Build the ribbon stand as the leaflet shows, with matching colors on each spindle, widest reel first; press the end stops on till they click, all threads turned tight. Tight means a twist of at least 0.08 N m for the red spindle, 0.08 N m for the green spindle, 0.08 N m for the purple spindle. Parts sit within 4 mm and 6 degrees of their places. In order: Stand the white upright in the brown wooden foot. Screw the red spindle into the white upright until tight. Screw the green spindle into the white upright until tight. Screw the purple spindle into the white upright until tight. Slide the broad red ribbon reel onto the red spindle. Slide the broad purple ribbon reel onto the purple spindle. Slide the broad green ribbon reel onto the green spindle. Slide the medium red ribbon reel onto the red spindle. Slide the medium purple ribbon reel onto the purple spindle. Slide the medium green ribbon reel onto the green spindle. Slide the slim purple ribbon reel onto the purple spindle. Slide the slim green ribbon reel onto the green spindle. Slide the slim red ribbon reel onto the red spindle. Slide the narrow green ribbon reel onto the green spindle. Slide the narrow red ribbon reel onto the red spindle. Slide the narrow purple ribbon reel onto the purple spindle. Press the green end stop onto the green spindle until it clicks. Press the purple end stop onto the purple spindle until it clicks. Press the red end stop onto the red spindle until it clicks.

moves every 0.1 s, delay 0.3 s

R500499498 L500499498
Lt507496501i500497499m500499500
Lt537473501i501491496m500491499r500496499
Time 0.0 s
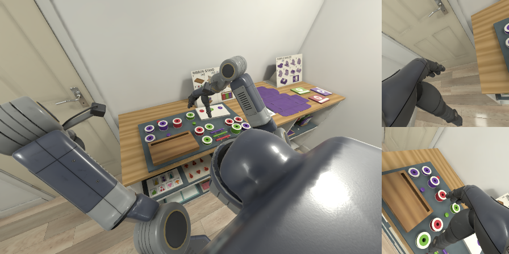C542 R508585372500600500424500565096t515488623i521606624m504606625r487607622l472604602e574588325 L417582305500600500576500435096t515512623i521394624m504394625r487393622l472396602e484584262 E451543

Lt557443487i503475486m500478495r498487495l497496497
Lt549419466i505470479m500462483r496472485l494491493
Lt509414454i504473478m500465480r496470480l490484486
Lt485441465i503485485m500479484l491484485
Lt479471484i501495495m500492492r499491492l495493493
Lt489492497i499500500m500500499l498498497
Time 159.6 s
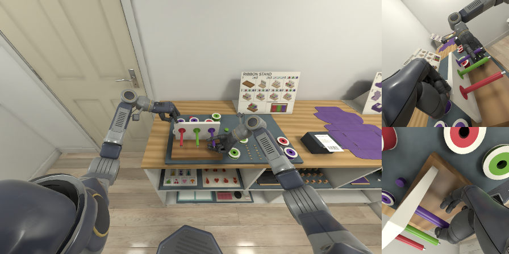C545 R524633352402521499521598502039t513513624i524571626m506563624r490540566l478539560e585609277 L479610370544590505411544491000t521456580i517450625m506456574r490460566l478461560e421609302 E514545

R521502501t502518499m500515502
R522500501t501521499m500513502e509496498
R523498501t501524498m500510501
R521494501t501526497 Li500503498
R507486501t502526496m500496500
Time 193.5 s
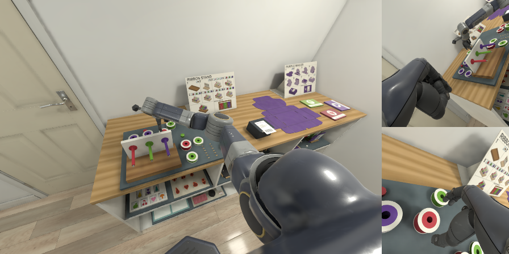C542 R456628395500600500520500598075t515502624i524592626m506592625r490540566l478539560e525580339 L372570266516591539466542416000t521456580i518453624m506456574r490460566l478461560e385595194 E467542

R501520500t500506500m500495500
R502513499t500506500i500496500m500495500
R501506499t500505500i500496500m500495500
Rt500505500i500495500m500495500
R502501500t500505500i500495500m500495500
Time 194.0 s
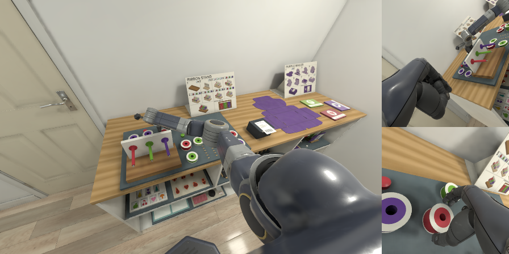C542 R455642396500600500519500598067t515507624i524588626m506588625r490540566l478539560e523587336 L372570266516591539466542416000t521456580i518453624m506456574r490460566l478461560e385595194 E467542

Rt500499500i500495500m500500501
Rt500503500i500499500m500499500
R501500499t501512500i499496500m500495499r500500498l501500498
Rt501520498i499493499m500491498r500500497
Rt501522497i499491499m500490498r500500497l501500497
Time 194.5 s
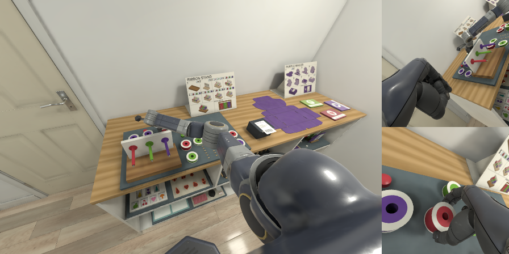C542 R455644396500600500519500598060t515509624i524583626m506584626r490540566l478539560e523587336 L372570266516591539466542416000t521456580i518453624m506456574r490460566l478461560e385595194 E467542

R501498500500499501500i499489499m500489498r500500497
R501488499502497501500t501521497r500500497l501500497e506495503
R501476498504495502500r500500497e513492505
R499469497507491504500r500500497l500500498e519492506
R499467496509488505500r500501497l500500498
R499467494511487505500
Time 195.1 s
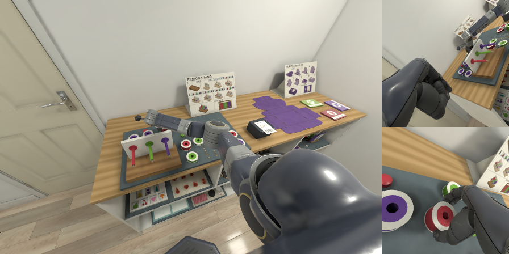C542 R455642395500600501517499599056t515512624i524583625m506583625r490540561l479539556e524587337 L372570266516591539466542416000t521456580i518453624m506456574r490460566l478461560e385595194 E467542

R499467493511487505500l500501498
R500469491512487505500r499501498
R501471489512487505500e527498499
R501473486512488505500e524496499
R501473485513488505500t502521497r500502499l500501499
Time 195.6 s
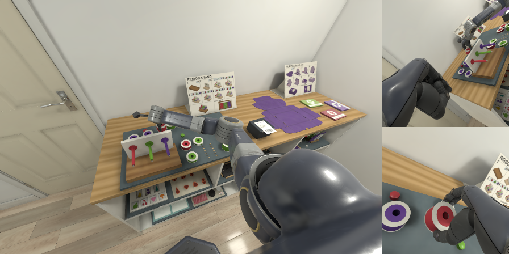C542 R453624394489598518496482598056t515512624i524583625m506583625r491541558l479540553e537584339 L372570266516591539466542416000t521456580i518453624m506456574r490460566l478461560e385595194 E467542

R502475483514489505500
R503478480514489504500
R503480477514490504500
R503482475515490503500e519506492
R504485473516491503500e518508491
